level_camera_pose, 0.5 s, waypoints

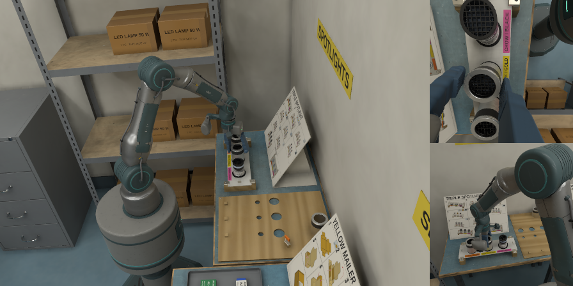R -35 1090 1403, -1 100 0, -96 -1 30, 67. Base. Camera 1183, -6 60 80, 99 10 0
R491773601499600500404499530067 B500500500

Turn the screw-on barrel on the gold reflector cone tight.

R493773593500600500431499427067
